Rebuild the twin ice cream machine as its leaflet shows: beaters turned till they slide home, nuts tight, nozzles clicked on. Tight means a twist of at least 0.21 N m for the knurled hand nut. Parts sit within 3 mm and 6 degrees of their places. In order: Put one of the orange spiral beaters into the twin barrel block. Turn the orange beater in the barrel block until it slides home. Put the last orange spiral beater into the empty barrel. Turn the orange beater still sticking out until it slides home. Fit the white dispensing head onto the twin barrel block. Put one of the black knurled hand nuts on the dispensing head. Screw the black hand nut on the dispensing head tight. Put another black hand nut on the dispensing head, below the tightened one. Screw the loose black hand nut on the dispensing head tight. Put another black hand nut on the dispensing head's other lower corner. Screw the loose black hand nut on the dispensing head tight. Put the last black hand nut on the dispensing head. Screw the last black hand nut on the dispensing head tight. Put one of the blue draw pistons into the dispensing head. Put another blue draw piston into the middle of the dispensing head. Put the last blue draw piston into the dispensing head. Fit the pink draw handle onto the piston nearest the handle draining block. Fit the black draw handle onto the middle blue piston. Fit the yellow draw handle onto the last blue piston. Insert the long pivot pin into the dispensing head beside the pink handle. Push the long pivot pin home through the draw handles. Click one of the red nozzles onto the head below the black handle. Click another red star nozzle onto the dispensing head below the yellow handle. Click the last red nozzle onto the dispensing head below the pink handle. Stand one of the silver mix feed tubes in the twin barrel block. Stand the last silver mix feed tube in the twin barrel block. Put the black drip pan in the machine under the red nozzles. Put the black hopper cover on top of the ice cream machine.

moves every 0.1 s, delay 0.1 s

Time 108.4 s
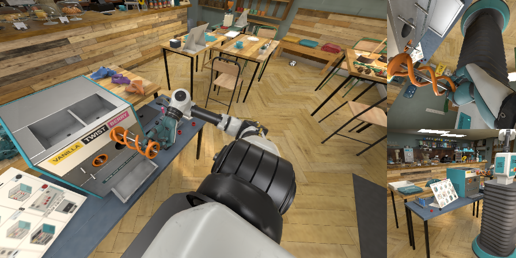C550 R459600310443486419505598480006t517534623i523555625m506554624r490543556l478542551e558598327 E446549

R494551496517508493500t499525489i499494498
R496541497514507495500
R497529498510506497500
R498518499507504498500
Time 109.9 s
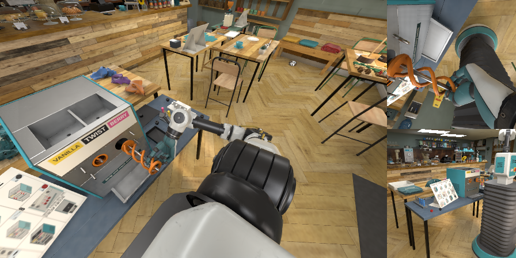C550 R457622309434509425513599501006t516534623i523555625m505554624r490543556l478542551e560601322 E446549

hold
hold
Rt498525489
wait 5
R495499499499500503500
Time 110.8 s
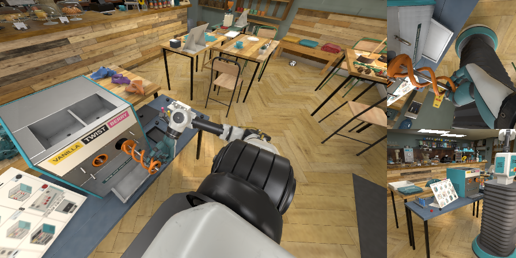C550 R456622309434509425513599501006t515534623i523555625m505554624r490543556l478542551e560602321 E446549

R491501499498500505500t497525489
R488502499497500506500
R489502499497500506500
R492501499
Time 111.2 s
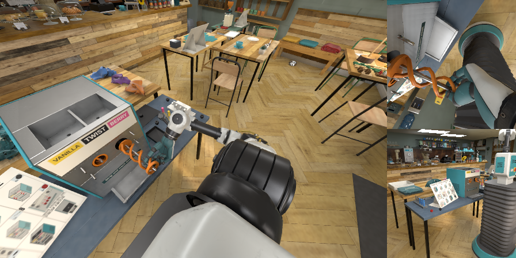C550 R453623309434501425506600497006t515534623i523555625m505554624r490543556l478542551e556608318 E446549

hold
hold
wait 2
R499498499
R498498500
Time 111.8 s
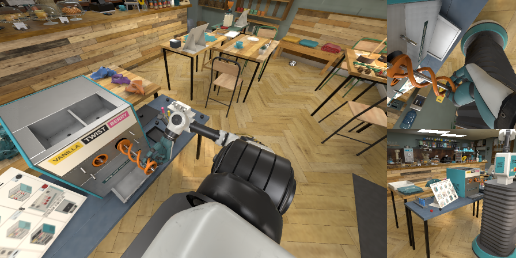C550 R452623309434500425505600496006t515534623i523555625m505554624r490543556l478542551e556609317 E446549

R497498501
R496498502
R495498502
R494498503
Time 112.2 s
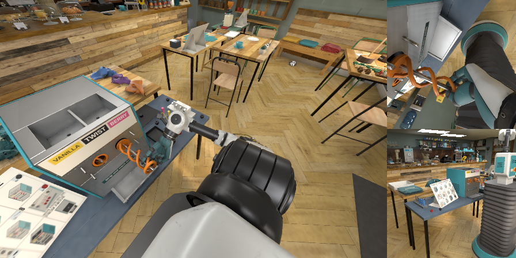C550 R451623310434500425505600496006t515534623i523555625m505554624r490543556l478542551e554610317 E446549

R494499503
R494499503
R494498502
R495498503t496525489m499481488
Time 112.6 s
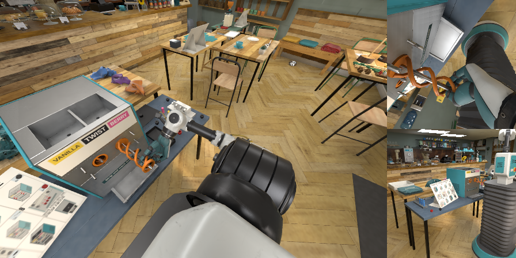C550 R449623312434500425505600496006t515534623i523555625m505554624r490543556l478542551e550612317 E446549

R495498503
R494498503
R494498502
R496498502
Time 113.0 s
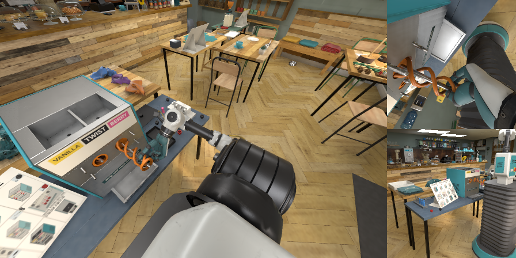C550 R447623313434500425505600496006t515534623i523555625m507554624r490543556l478542551e547613317 E446549

R497498501
R498498500
hold
hold
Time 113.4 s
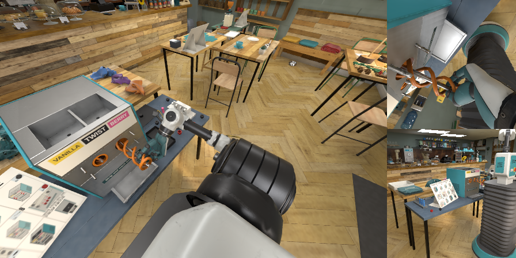C550 R446623314434500425505600496006t515534623i523555625m507554624r490543556l478542551e546613317 E446549

R496498501
R493498504
R488498507
R485498509
R484498510
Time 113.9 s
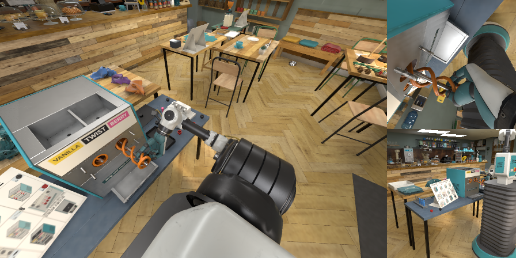C550 R443623316434500425505600496006t515534623i523555625m507554624r490543556l478542551e540615317 E446549

R484498510
R484498510
R484498510
R487498508501501501500
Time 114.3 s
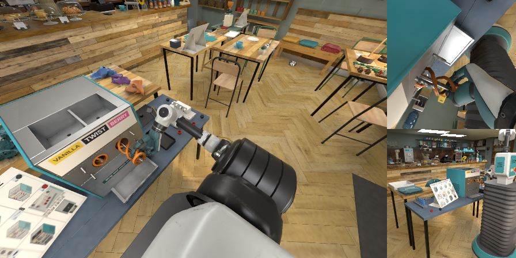C550 R436623321434500425505600496006t515534623i523555625m507554624r490543556l478542551e532617318 E446549

R490498506
hold
hold
hold
